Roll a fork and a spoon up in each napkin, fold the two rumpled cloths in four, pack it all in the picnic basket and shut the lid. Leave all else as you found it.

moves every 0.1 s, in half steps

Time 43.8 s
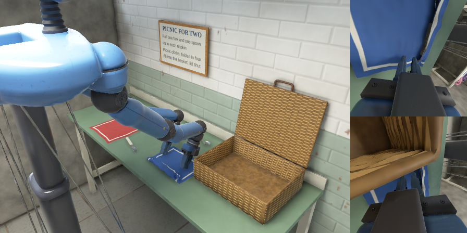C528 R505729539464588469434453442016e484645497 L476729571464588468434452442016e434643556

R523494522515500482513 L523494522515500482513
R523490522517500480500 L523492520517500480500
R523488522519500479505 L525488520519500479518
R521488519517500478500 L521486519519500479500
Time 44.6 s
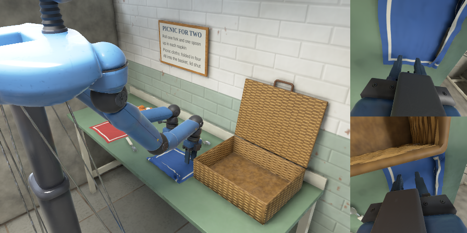C528 R513725546487598489426483435034e476656487 L485725578486598489427482435034e422655549

R502500502500500498503 L500500500500500498503
R500500500 L500500500
hold
hold
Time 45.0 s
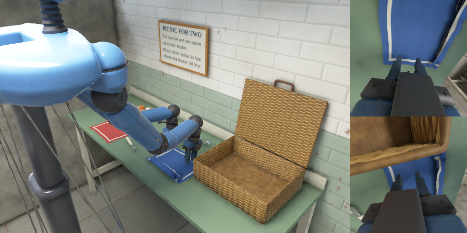C528 R513725546487599489426483435037e476656487 L485726578487598489426483435037e422655549

hold
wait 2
R504502503502500498500 L503500505502502498497
R509504507505500497496 L509504509505502497496
R516508514507500493500 L518508515505500493500
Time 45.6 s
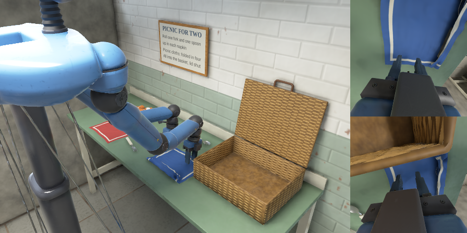C528 R514726546488599490426484435037e476656487 L485726579488599490426484435037e422655549

R523512522510500489500 L525512522508500489500
R526516526510498487500 L528516526510500487500
R526518526510498489497 L529518524512500488497
R523520522507500491500 L525520522510500489500
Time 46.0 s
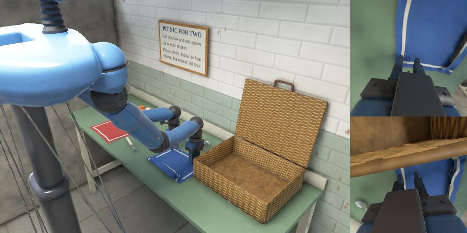C528 R520730552496600497425496434030e477654489 L492730585497600497425496434030e424653550

R516522514505500493500 L518520515505500493500
R509518509505500497500 L509518507503500496500
R504516503 L504516503
R502510500 L504510503
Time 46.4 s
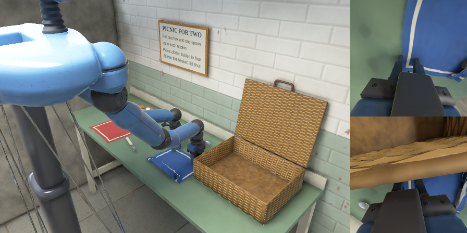C528 R522734554499600500425500434030e479652491 L494734587500600500425500434030e427651552

R502506500 L502506502
hold
hold
hold
hold
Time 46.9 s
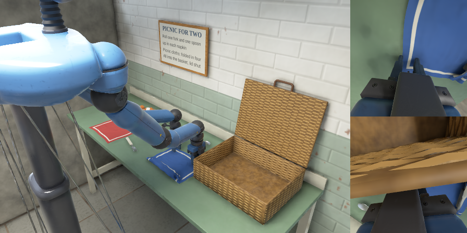C528 R522735554499600500425500434030e479652492 L494735587500600500425500434030e427650552

R498500500 L500502498
R500504500 L500504498
R500506500 L500504500
R500504500 L500504500
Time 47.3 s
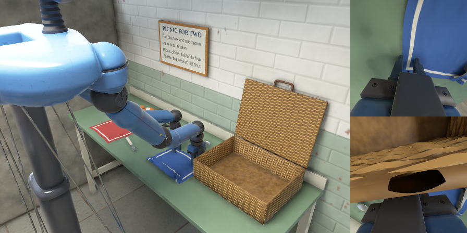C528 R523736554499600500425500434030e480651492 L494736587500600500425500434030e428650552

R498504500 L500504500
R498506500 L500504500
R498506500500500500496 L498506500500500500496
R496506497 L498506498
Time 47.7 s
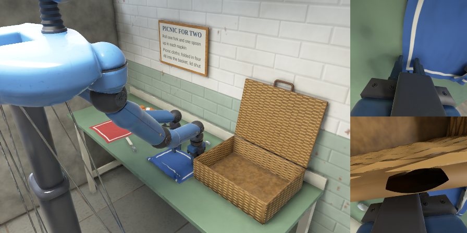C528 R522736554500600501425500434030e480651492 L494736587500600500425500434030e428650552

R495506495 L496506497
R495506495500500500496 L495506495
R495506495 L493506495
R495506495500500502496 L493506495500500500496
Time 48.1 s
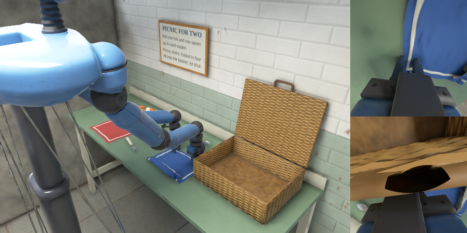C528 R522736554500600501425501434018e479653491 L494736587500600500425500434022e427651552

R493506493 L493506495
R493506493498500500496 L493506495500500502496
R493506495 L493506495
R495506495500500502496 L495506495500500500496
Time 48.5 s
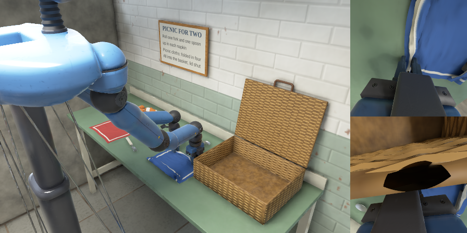C528 R521736553500600500425501434010e478654490 L493736586500600500425500434014e426652551

R495506495 L493506495
R495506495500500500497 L493506495498500502496
R495506495
R497506495498500502497 L496506497500500500497
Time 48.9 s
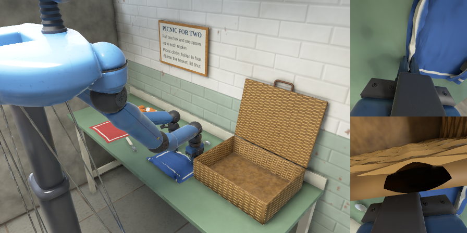C528 R520736553500600501425501434004e477655489 L492736585500600500425500434007e425653550

hold
R498508498 L498506500500500502497
R498508498500500500500 L498506500
hold
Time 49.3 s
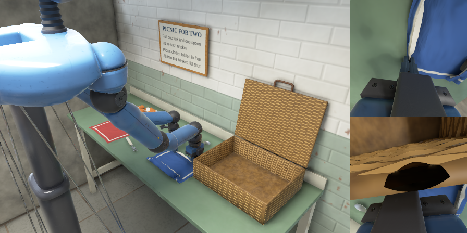C528 R520736553500600501425501434002e477654489 L492736585500600500425500434004e424653550

hold
L498504500
R497504495 L496500499500500500505
R495498495 L494496497
R493488493 L493486495
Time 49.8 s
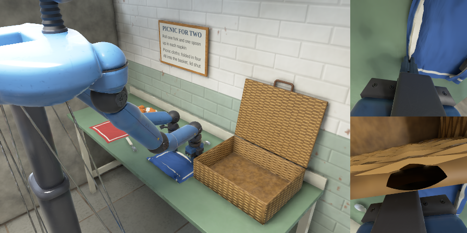C528 R520736552500600500425500434002e476655488 L492736585500600500424500434004e423655549

R491478491 L489474492
R488470488 L487468490500498500505
R486468488 L486466488
R484464486500500498500 L482464485502500498500
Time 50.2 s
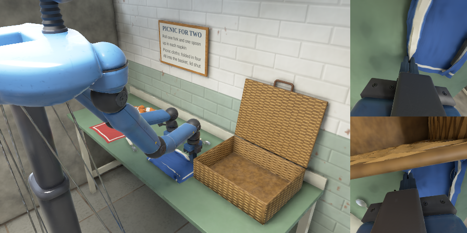C528 R518730550500600500425500434002e473659484 L490730583500600500425500434005e418658547

R480462483503500496500 L478464483503500496500
R477460478505500495500 L477460480505500495500
R475458476505500495500 L473458478505500495500
R473458476503500494500 L471458476505500495500
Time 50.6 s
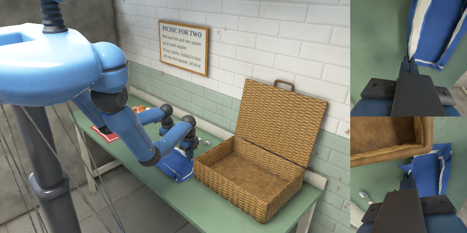C528 R512720546504600504425505434002e467664476 L484720578505600503425506434005e409664541

R473458476503500494500 L473460478505500497500
R473462476505500495500 L473462478505500497500
R473466476505500495500 L471466476505500495500
R470470471505500493500 L470470473505500493500
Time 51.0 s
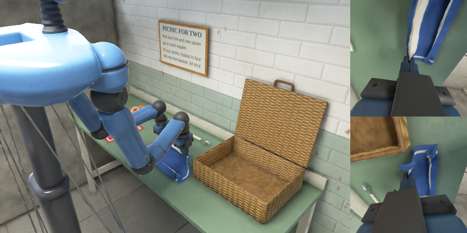C528 R506712540508599508425511434002e461668468 L478711573509599507426511434005e401668536

R466474469505500493500 L466474471507500493500
R464476468507500493500 L464476468507500493500
R466476469507500493500 L464476468507500493500
R466478469505500493500 L464478470507500493500
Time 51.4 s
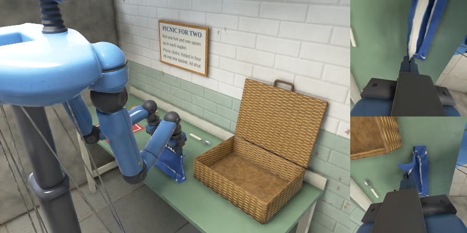C528 R500707534513598512426518435002e454671458 L471706567514598512426518435005e390671531

R466482471505500493500 L464484470505500495500
R466492471505500495500 L466492471505500495500
R466500469503500496500 L466498471
R464504468503500496500 L464504468502500498500
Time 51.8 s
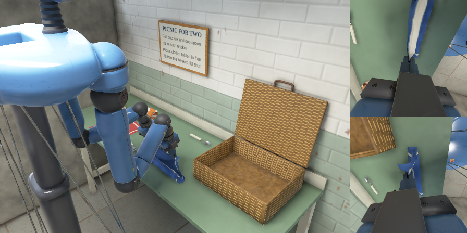C528 R491704527518597517427525436002e448672448 L463703559519597516427525436005e380672526

R464508468 L464510468502500498500
R466512469 L466512471
R468514471 L468514473
R472520474 L471520476
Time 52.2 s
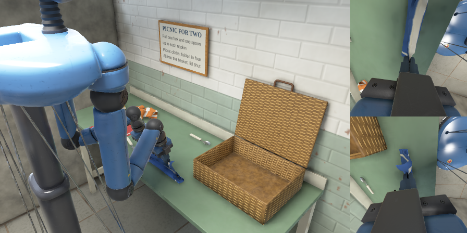C528 R483706520519597517427526436002e444672438 L455706552520596517428526436005e369672523

R473526478498500502500 L473526476498500502500
R475530478495500503500 L475530478495500503500
R477532478495500505500 L477532478495500505500
R479532481495500505500 L479532481495500505500
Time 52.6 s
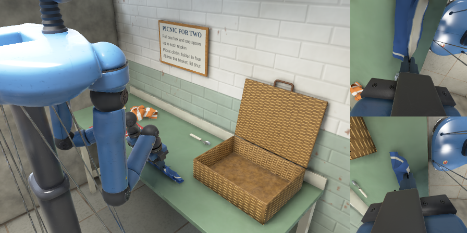C528 R478711515518597515427523436002e442671432 L450711548518597515427524436005e363672522

R480532483495500505500 L480532483495500505500
R484532486495500507500 L482534487495500507500
R488532488495500507500 L487534490495500507500
R489534490495500507500 L491532491493500507500
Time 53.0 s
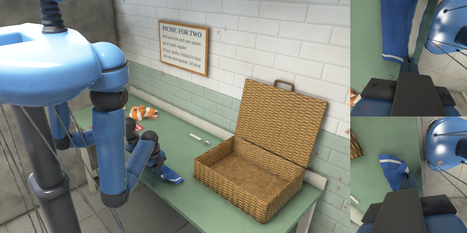C528 R474720512512599511426516435002e442671430 L446720544513599511426517435005e361671522

R491534493493500507500 L491532493493500507500
R493532493493500507500 L491532495495500507500
R495530493495500507500 L493530495495500507500
R497528495493500507500 L497528495493500507500
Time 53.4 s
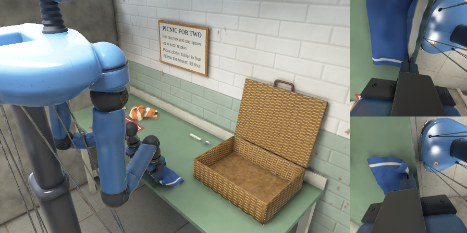C528 R472727510507600506425509434002e442671431 L444727542507600506425509434005e362671522

R498524498493500507500 L498526498493500507500
R498524500493500507500 L498524500493500507500
R498522500495500507500 L498522500495500507500
R500516498495500505500 L500516500497500506500
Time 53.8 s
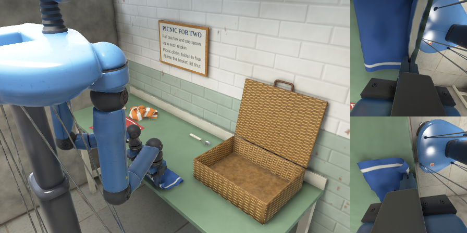C528 R472732510502600502425502434002e443672434 L444732542502600501425503434005e365672522

R500510498 L500510500497500504500
hold
hold
R500500500 L498500500
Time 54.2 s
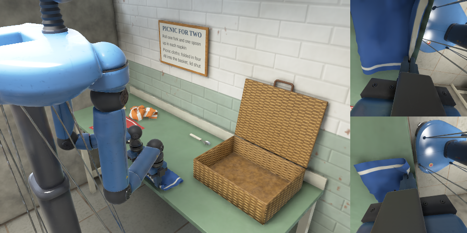C528 R472734510500600500425500434002e443672435 L444734542500600500425500434005e366672523

hold
L500500500
R500500500500500502518 L500500500500500500515
hold
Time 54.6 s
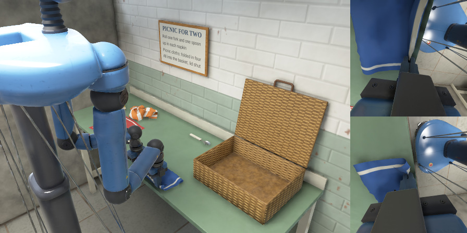C528 R472734510499600500425499434002e443672435 L443734542500600500425500434005e366672523

hold
hold
hold
hold
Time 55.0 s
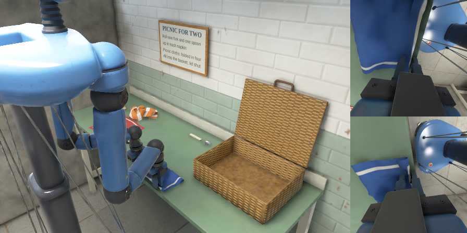C528 R472734510499600500425499434020e443672435 L443734542500600500425500434020e366672523

hold
hold
hold
hold
R500494500500500500503 L502494500500500500503
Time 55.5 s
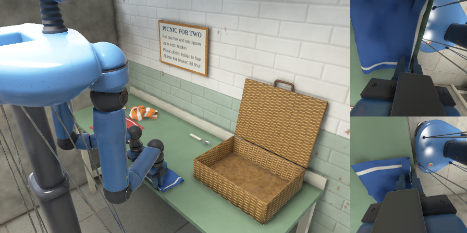C528 R472734510499600500425499434020e443672435 L443734542500600500425500434020e366672523

R502488502500500498510 L502488500500500500510
R503482505 L504482503
R507476507500498500522 L509476507500500500516
R517474519 L522472515
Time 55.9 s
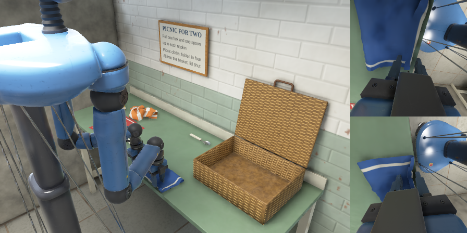C528 R473730511500600500425500434042e443672436 L445730543500600500425500434042e367672523

R530474531500500500512 L535476525500500500512
R542480543 L549482536
R551486552498500500509 L556486543500500502509
R551490552 L556490543
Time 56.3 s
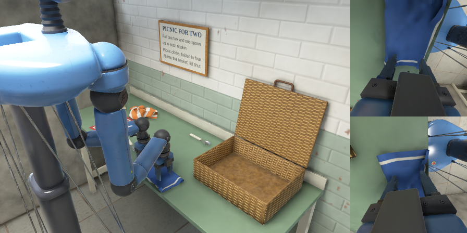C528 R480726518500600500425500434061e448672447 L453726549500600500425500434061e379672526

R544492543500500498503 L549492538500500500503
R530494531 L535494525
R517496519 L520496515
R507498507 L507498505
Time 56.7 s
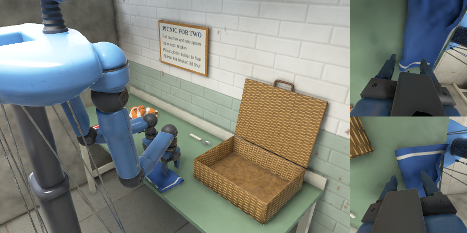C528 R489725527501600500425500434066e452671456 L463725557499600499425499434066e388671530

hold
hold
hold
R500502500 L500502500
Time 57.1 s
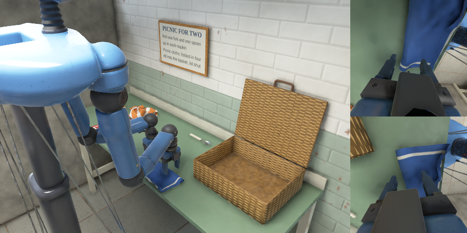C528 R489725527501600500425500434066e452671456 L463725557500600500425499434066e388671530

R500506500 L502508500
R500514500 L502514500
R500520500500500502497 L502518500500500500497
R500524502 L502524500
